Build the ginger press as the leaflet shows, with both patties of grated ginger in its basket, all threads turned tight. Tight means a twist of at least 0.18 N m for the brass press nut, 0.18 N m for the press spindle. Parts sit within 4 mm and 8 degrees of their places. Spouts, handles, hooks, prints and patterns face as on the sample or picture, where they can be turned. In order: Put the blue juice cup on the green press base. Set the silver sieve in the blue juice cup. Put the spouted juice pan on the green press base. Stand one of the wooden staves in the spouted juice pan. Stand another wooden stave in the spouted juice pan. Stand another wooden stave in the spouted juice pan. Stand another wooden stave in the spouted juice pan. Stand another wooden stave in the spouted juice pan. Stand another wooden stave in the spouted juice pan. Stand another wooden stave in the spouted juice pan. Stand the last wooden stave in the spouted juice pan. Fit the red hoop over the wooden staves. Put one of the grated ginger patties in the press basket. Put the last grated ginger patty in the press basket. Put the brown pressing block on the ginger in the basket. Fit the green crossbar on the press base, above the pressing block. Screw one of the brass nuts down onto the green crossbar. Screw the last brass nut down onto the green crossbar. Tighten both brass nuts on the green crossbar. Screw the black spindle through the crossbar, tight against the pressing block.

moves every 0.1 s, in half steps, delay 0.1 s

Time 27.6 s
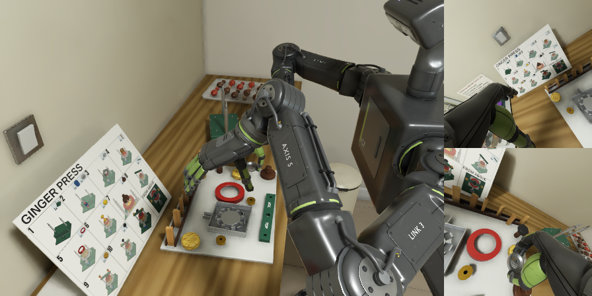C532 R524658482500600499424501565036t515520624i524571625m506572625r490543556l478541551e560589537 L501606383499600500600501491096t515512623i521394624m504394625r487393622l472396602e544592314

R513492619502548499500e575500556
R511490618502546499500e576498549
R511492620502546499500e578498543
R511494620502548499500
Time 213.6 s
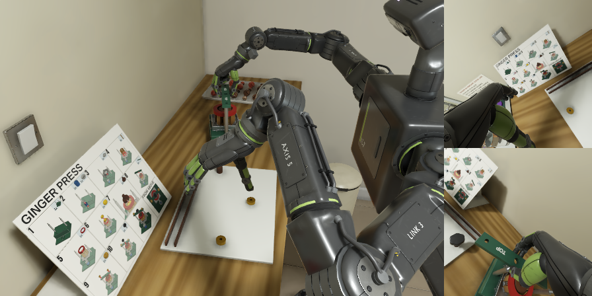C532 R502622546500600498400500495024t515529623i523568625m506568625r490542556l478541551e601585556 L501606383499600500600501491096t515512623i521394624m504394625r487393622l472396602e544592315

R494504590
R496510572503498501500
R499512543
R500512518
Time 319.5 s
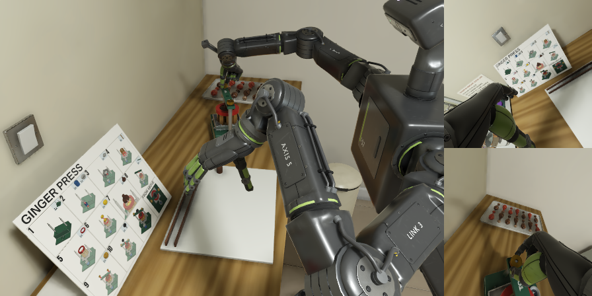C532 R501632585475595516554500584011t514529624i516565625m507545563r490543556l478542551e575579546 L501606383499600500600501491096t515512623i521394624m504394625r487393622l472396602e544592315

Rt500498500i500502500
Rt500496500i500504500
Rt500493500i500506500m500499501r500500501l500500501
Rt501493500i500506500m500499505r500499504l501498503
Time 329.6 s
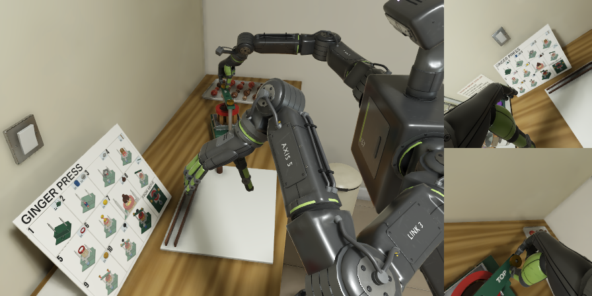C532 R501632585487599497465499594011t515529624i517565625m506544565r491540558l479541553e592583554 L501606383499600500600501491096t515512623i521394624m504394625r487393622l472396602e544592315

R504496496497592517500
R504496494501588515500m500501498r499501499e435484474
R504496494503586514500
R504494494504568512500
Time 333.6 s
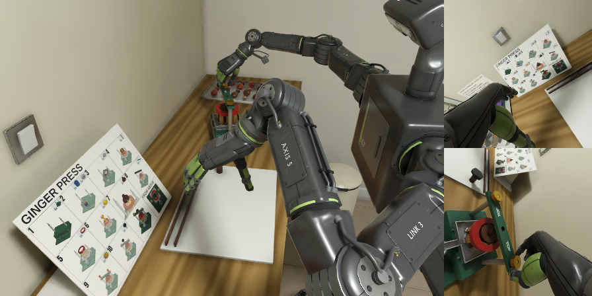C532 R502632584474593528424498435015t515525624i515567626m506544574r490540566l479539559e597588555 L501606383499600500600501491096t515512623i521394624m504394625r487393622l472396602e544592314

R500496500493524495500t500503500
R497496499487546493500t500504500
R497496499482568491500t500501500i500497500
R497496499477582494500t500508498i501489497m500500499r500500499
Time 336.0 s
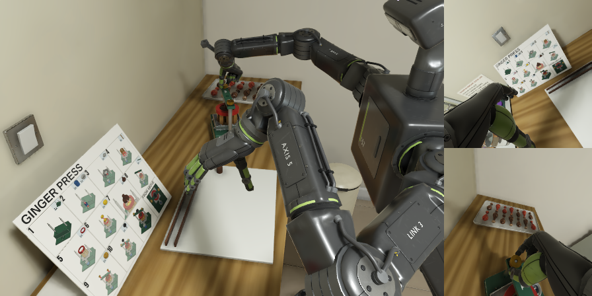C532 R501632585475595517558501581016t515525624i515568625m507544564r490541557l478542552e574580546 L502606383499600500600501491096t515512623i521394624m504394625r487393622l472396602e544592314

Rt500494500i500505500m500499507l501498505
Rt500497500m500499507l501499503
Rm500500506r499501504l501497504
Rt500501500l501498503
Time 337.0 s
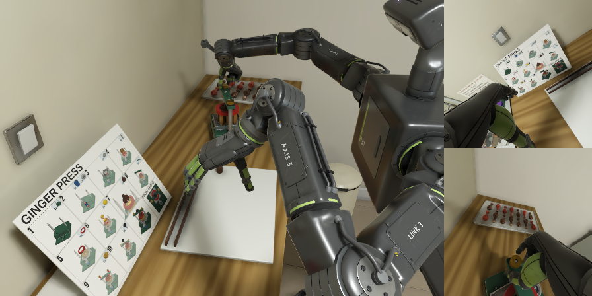C532 R501632585475595517558501581023t515521624i515573625m507544574r490541565l479538559e574580546 L501606383499600500600501491096t515512623i521394624m504394625r487393622l472396602e544592315

R502498499500484500500
R504496498499466498500
R504496500498442496500
R503498501500422496500e574508530
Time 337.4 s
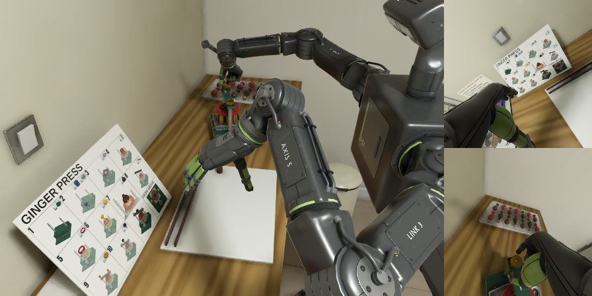C532 R501632585474596512541500591023t515521624i515573625m507544574r490540566l478539560e582581550 L501606383499600500600501491096t515512623i521394624m504394625r487393622l472396602e544592315

R503498501500410496500
R503498501500408496500
R501496502502406495500
R500496500504408496500
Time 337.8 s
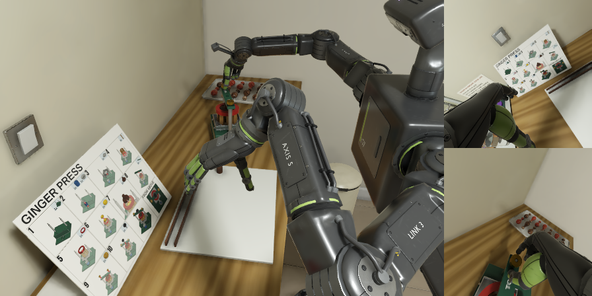C532 R501632585476597494476500597023t515521624i515573625m507544574r490540566l478539560e598585555 L502606383499600500600501491096t515512623i521394624m504394625r487393622l472396602e544592314

R500496500505414497500
R501496502504422498500
R503496501504424498500
R502496499505426497500
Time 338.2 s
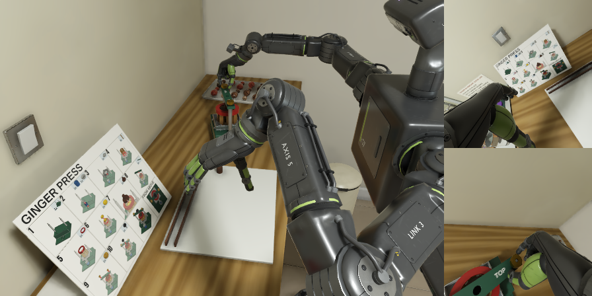C532 R501632585485598485423499564023t515521624i515573625m507544574r490540566l478539560e601588556 L501606383499600500600501491096t515512623i521394624m504394625r487393622l472396602e544592314

R499496498506438499500e470492495
R498496496504456500500
R501494497503476501500
hold
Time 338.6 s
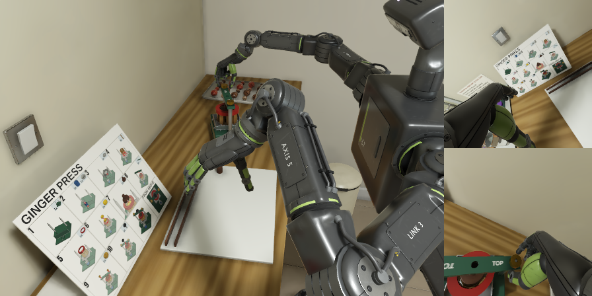C532 R501632585493598484404498529023t515521624i515573625m507544574r490540566l478539560e596587555 L501606383499600500600501491096t515512623i521394624m504394625r487393622l472396602e544592314

R503496496500498500500
hold
Rt500502500i500498500
R503498496t500505500i500495500
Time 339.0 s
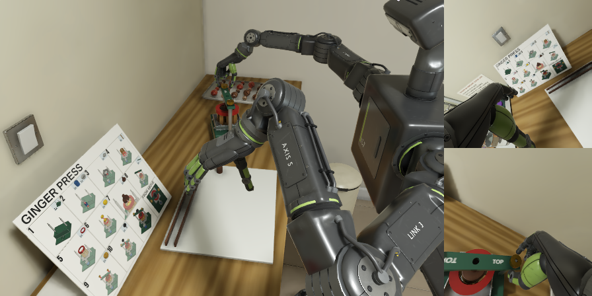C532 R501632585493598483404498527023t515521624i515573625m507544574r490540566l478539560e596587555 L501606383499600500600501491096t515512623i521394624m504394625r487393622l472396602e544592315

hold
R505496497499500498500t500504500i500495500
Rt500504500i500495500
R503496496t500504500i500499500
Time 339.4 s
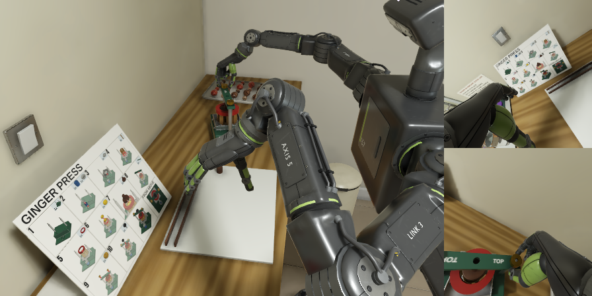C532 R502632585494598483404499527015t515526624i515569626m507544574r490540566l478539560e596587555 L501606383499600500600501491096t515512623i521394624m504394625r487393622l472396602e544592315

R503498496501500497500t500504500
R504498496t500504500
R504496496t500510497i501486496l500500499
R503496496500506500500t502523491i504471490m500500497r500500497l501500497
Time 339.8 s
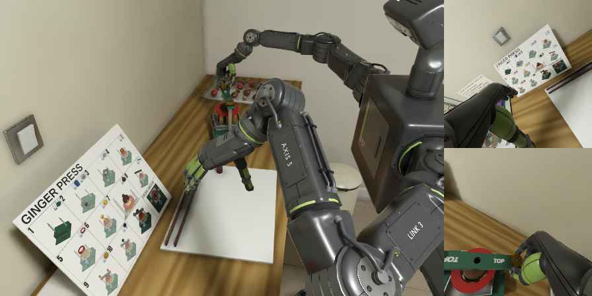C532 R502632585495598483404500527012t515530624i515570626m507544574r490540566l478539560e596586555 L501606383499600500600501491096t515512623i521394624m504394625r487393622l472396602e544592315

R503496496500514500500t503529487i506464485
R504496496500524500500t504533485i507462483m500500497r500500497
R505496497500532500500t504536482i508460480m500500497r500500497l501500498
R506496499500536500500t504537481i508459478m500500497l501500498
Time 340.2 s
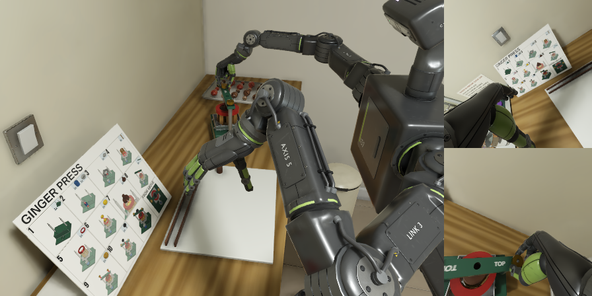C532 R501632584493598484409500542008t516532623i516566625m507544570r490540562l479539557e598587555 L501606383499600500600501492096t515512623i521394624m504394625r487393622l472396602e544592314

R506496499500536500500t504537481m500500497r500500497l500500498
R506496499500538500500m500500497r500500497l500500498
R506496499499538498500m500500497l500500498
R506496499501532497500
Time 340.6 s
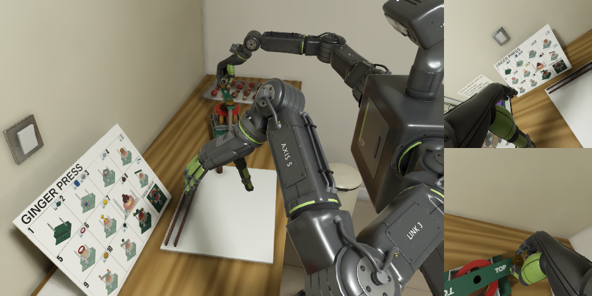C532 R501632584489598486424500565008t516533623i516567625m507544566r490540559l479539554e600587556 L501606383499600500600501492096t515512623i521394624m504394625r487393622l472396602e544592314

R506496499502526499500m500500497r500501498l500501498
R507496501500516500500
hold
Rm500501499r500501499l500501499
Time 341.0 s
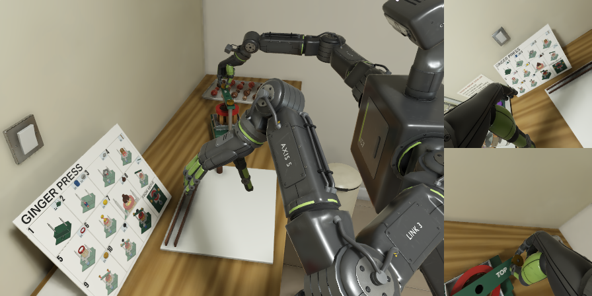C532 R501632584487598488432500573008t516533623i516566625m507544564r490541557l479540552e600586556 L501606383499600500600501491096t515512623i521394624m504394625r487393622l472396602e544592315

hold
Rt503533485i507462481
Rt501516494i502481494
Rt500499500i500501500m500499500r500499500l500499500
Rt500498500i501503500
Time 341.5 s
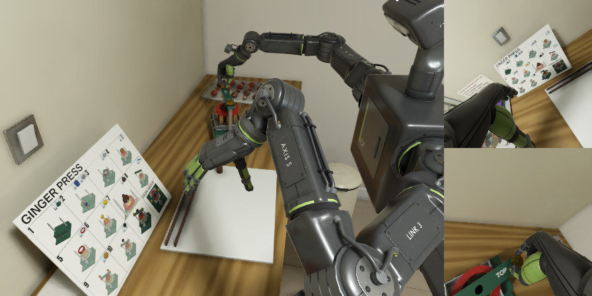C532 R501632584487598488432500573010t517532623i515567625m507545563r491541557l478541551e600586556 L501606383499600500600501491096t515512623i521394624m504394625r487393622l472396602e544592315

Rt500496500i501504500
Rt498489500i500507500m500499504r500500503l501499503
Rt498488501i499507500m500500506r500499504
Rt498492501m499501507r500500507
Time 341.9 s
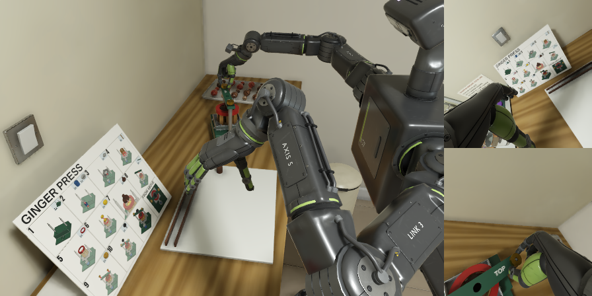C532 R502632585487598488432500574022t516522624i516575626m507543566r491540559l479540554e600586556 L502606383499600500600501491096t515512623i521394624m504394625r487393622l472396602e544592315

Ri499499500m499500506l500500505
Ri500497500m500500505
R503496496m500499504r499500502
Rm500500502r499500502l500500502
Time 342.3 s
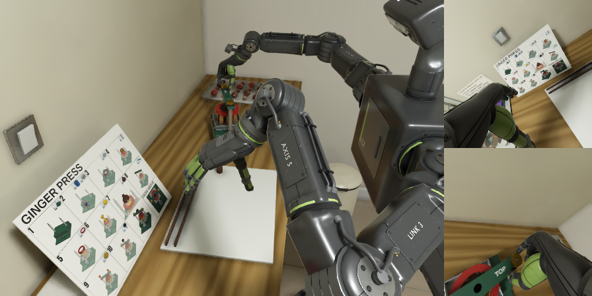C532 R502632585487598488432501574025t515519625i515574626m506543574r490540565l478539558e600586556 L501606383499600500600501491096t515512623i521394624m504394625r487393622l472396602e544592315

Rm500500501
Rt500503500i500497500
Rt500505500i500495500
Rt500505500i500495500
Rt500505500i500494500
R504496498t500505500i500499500
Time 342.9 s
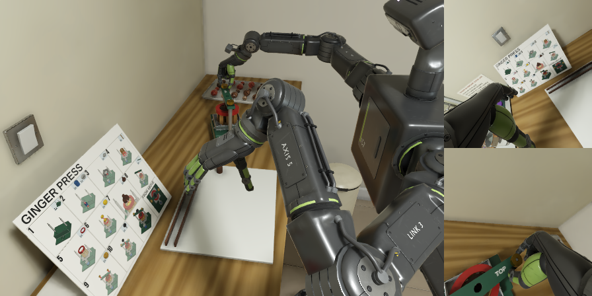C532 R502632585487598488432501574019t515524625i515571626m506543574r490540566l478539559e600586556 L501606383499600500600501491096t515512623i521394624m504394625r487393622l472396602e544592315

Rt500505500
R504496498t500505500
Rt500505500
Rt500504500
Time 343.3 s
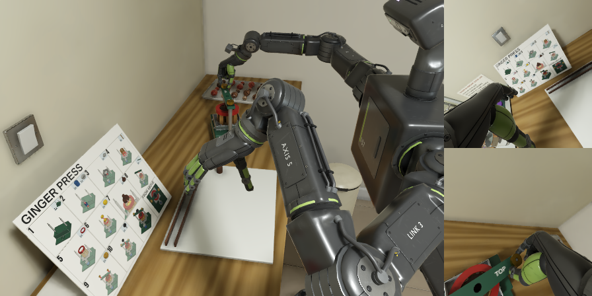C532 R502632585487598488432501574013t515529625i515571626m506543574r490540566l478539559e600586556 L501606383499600500600501491096t515512623i521394624m504394625r487393622l472396602e544592315

R502496499501506502500t500502499i500495499
R502496499501516502500t502519493i503478493m500500498r500500498l501500499e499492498
R503496496499526503500t504534484i506464485m500500497r500500497l501500497
R503496496497534504500t505541478i507458479m500500497
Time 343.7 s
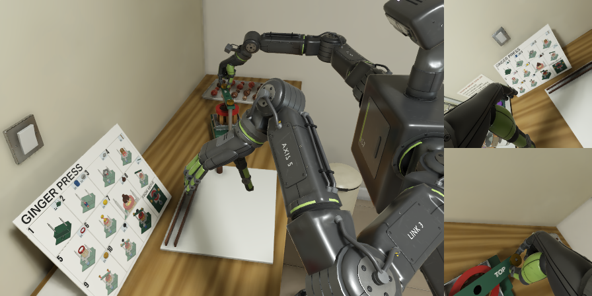C532 R502632585486598489439500579010t516531624i516569625m506544573r490540565l479539559e600585556 L501606383499600500600501491096t515512623i521394624m504394625r487393622l472396602e544592315

R503496496498536505500i507460480m500500497r500500497
R503494496498538505500i508460480m500500497r500500497l501500498
R503494496498538505500m500500497l501500498
R503496496498538505500t508539479m500500497r500500497l500500498
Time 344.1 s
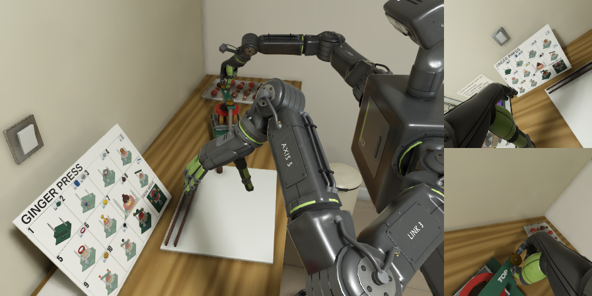C532 R502632585479597492463500593008t513533624i516568625m507544569r490540561l479539556e598585555 L501606383499600500600501491096t515512623i521394624m504394625r487393622l472396602e544592314

R503496496497532504500m500500497r500501497l500500498
R503496496499526503500
R504496498501516502500t509539479m500500497r500501498l500501498
hold
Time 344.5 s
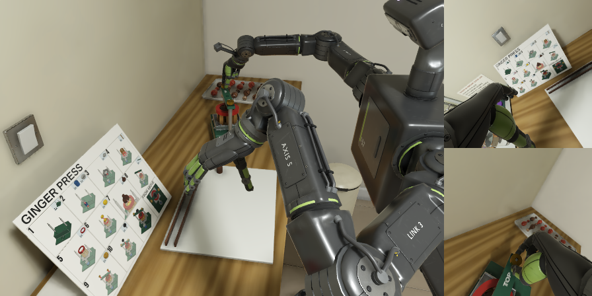C532 R501632584475597496484500599008t513533624i516568625m507544566r490540558l479540553e595584554 L501606383499600500600501491096t515512623i521394624m504394625r487393622l472396602e544592315

hold
R504494498499506503500m500501498r500501499l500501499
R503494496498514505500
R503494496500522509500
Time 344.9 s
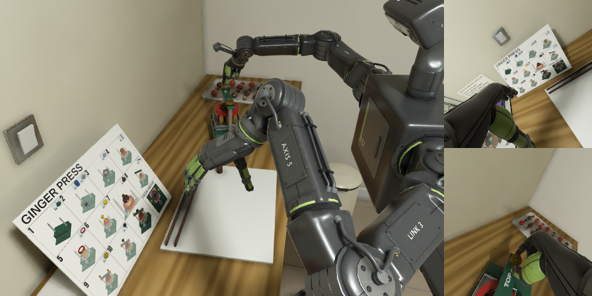C532 R501632584473596497488500599009t514533624i515568625m507544563r490541557l478541552e595584554 L501606383499600500600501491096t515512623i521394624m504394625r487393622l472396602e544592315

R504494496501528511500t508539479r500501499l500501499
R504496496502530513500
R504496494500530513500
R504494496500524509500
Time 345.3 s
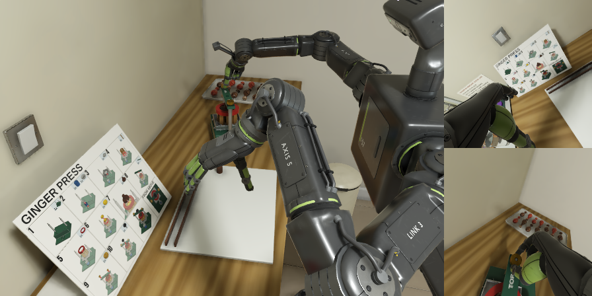C532 R501632584465594503509500600009t514533624i515568625m507545563r490542556l478542551e593584554 L501606383499600500600501491096t515512623i521394624m504394625r487393622l472396602e544592315

R503494496501516506500
R503494496502508504500
hold
hold
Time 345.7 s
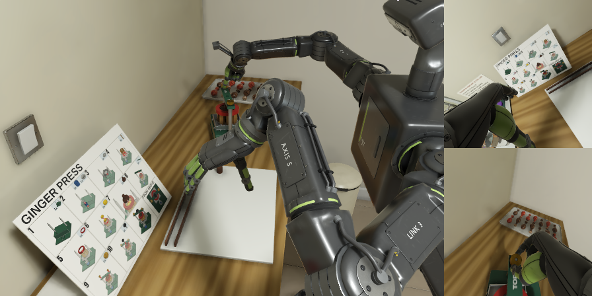C532 R501632584462592508520500598009t514533624i515568625m507545563r490542556l478542551e592584554 L501606383499600500600501491096t515512623i521394624m504394625r487393622l472396602e544592314

Rt509539479r499501500
hold
hold
R503492496
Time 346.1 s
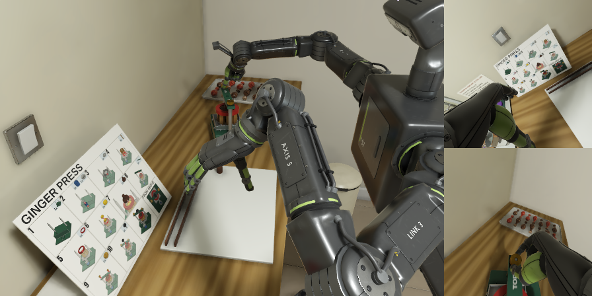C532 R501632584462592507519500598009t515533624i515568625m507545563r489543556l478542551e592584554 L501606383499600500600501491096t515512623i521394624m504394625r487393622l472396602e544592314

hold
hold
R503492496500510504500e494490496
R502492495501520506500
R502492495503528510500
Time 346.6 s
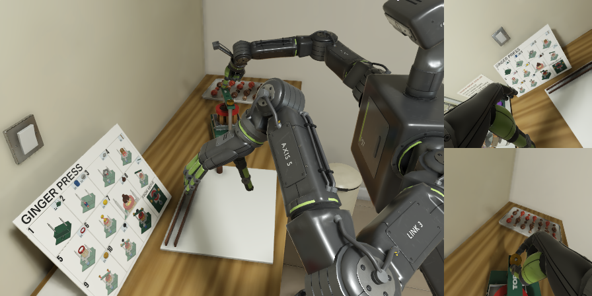C532 R501632584461592509524501597009t515533624i515568625m507545563r489543556l478542551e591582553 L501606383499600500600501491096t515512623i521394624m504394625r487393622l472396602e544592314

R504494494505532513500
R503494492506534512500
R501494493506534512500
R501492493505528511500
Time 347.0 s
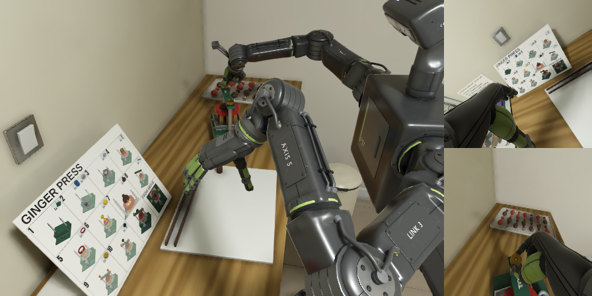C532 R501632584457587522547500588009t515533624i515568625m507545563r489543556l478542551e586582551 L501606383499600500600501491096t515512623i521394624m504394625r487393622l472396602e544592314

R502492495504522507500
R502492495502512504500
hold
hold
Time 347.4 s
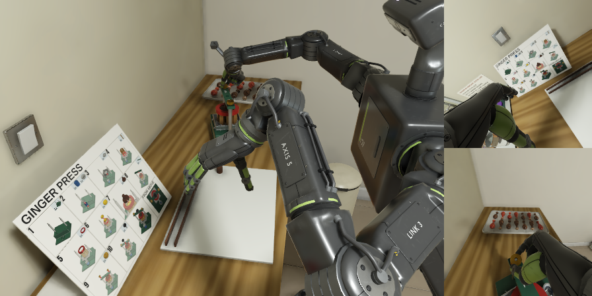C532 R501632584457585530558501581009t515533624i515568625m507545563r489543556l478542551e583582550 L501606383499600500600501491096t515512623i521394624m504394625r487393622l472396602e544592314

Rt506531486i506468487
Rt502511497i502489498
Rt500499500i500501500
Rt500497500i501503500
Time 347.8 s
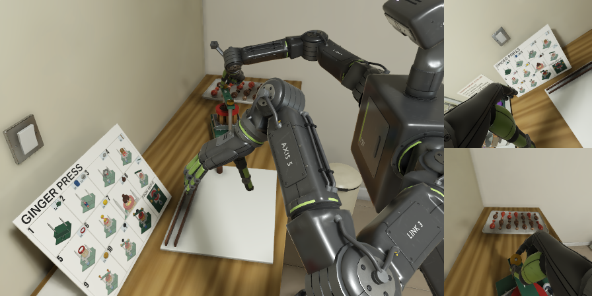C532 R501631584456585530558501581011t515532624i515570625m507545563r489543556l478542551e583582550 L501606383499600500600501491096t515512623i521394624m504394625r487393622l472396602e545592314

Rt500495500i500504500
Rt500486500i501507500m500499505r500498503l501498502
Rt500489501i500508500m500499506r501497504l500499503
Rt500493500i500504500m500501507r500498506l500499504
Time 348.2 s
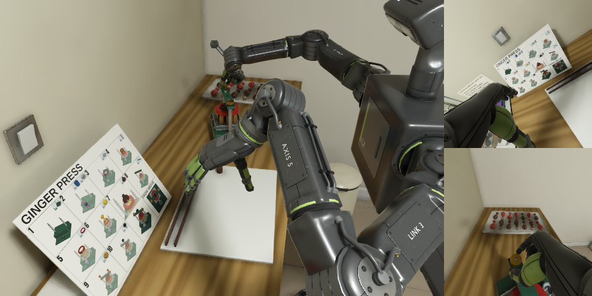C532 R501631584456585530558501582024t515521624i515577625m507544566r490541558l478541553e583582550 L501606383499600500600501491096t515512623i521394624m504394625r487393622l472396602e544592315

Ri500497500m500500506l500499503
R504498498i500495500m500500505r500500503l501498504
Rm500499504r500500502
Rr500500502l501499504
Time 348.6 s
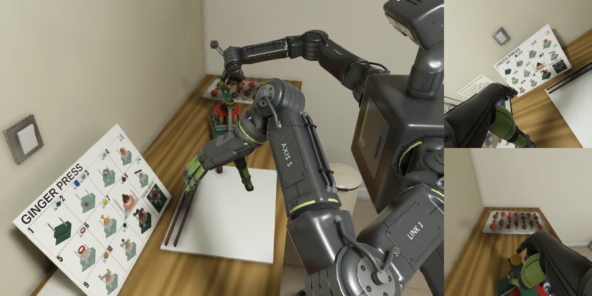C532 R501631584456585530558501581024t515520624i515575625m507544573r490540563l478539557e583582550 L501606383499600500600501491096t515512623i521394624m504394625r487393622l472396602e544592315

Rr500500502l501500502
Rr500500502
Rr500500502l500500501
R502498499
R502500499
hold
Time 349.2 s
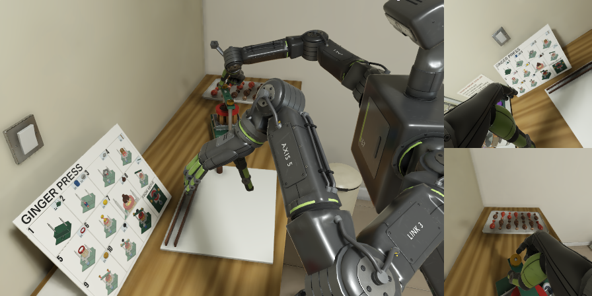C532 R501631584456585530558501581024t515520624i515574625m507543574r490540566l478539560e583582550 L501606383499600500600501491096t515512623i521394624m504394625r487393622l472396602e544592315

hold
hold
R504496498499488498500t500502500i500497500
R504496500498474496500t501508499i501491498m500500498r500500498l501501498
R507498505498452492500t500503500i500496499m499500500r500500499l501500500
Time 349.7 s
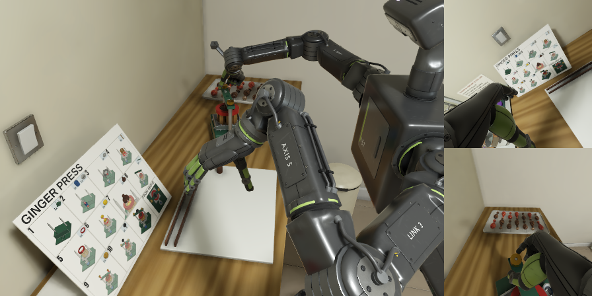C532 R501632584456586527553501585023t515521624i515573625m507543574r490540566l478539560e586583552 L501606383499600500600501491096t515512623i521394624m504394625r487393622l472396602e544592315

R506500508496430488500t500499500i500501500m500500501r500500501e569512521
R504498507497416486500t499496501i499504501r500500501l500500501
R503496505499410485500i500503501m500500501
R500496504503412485500
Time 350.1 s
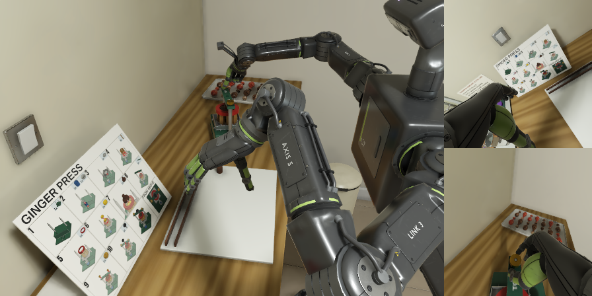C532 R502632585457590501502500600022t515521624i515573625m506543574r490540566l479539560e601587556 L502606383499600500600501491096t515512623i521394624m504394625r487393622l472396602e544592315

R500496504506416486500
R499496503507420487500
R499496503508424489500
R499496503509436491500
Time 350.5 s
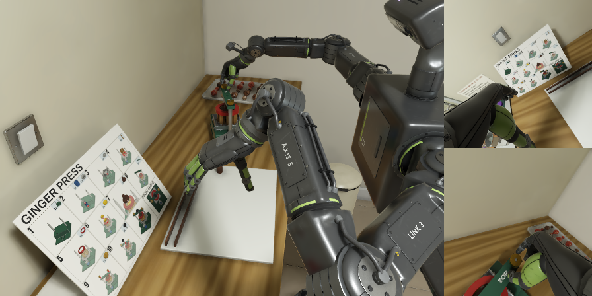C532 R502632585472594482443499582023t515521625i515573626m506543574r490540566l479539560e604589556 L501606383499600500600501491096t515512623i521394624m504394625r487393622l472396602e544592314

R500494500508452494500
R500494496505470497500
R501496497504486498500
hold
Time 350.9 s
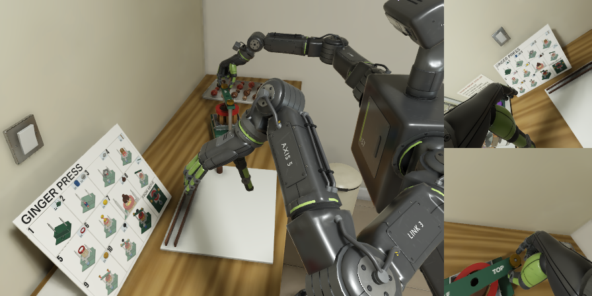C532 R502632585482596480420498561023t515521625i515573626m506543574r490540566l479539560e602588556 L501606383499600500600501491096t515512623i521394624m504394625r487393622l472396602e544592314

hold
R503498496
Rt500506500i499495500
hold
R503496496499500498500t500506500i500494500
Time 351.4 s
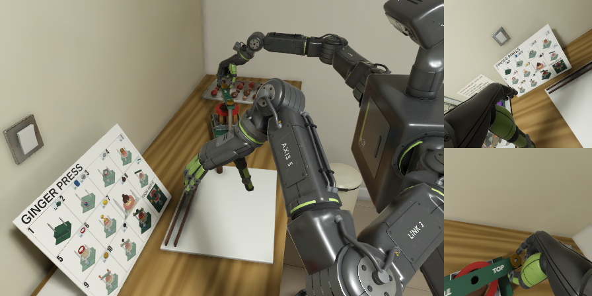C532 R502632585483596480420498560017t515525625i515570626m506543574r490540566l479539560e602588556 L501606383499600500600501491096t515512623i521394624m504394625r487393622l472396602e544592314

R504496496t500505500i500494500
Rt500505500i500498500
Rt500505500
R504496496499504498500t500502500
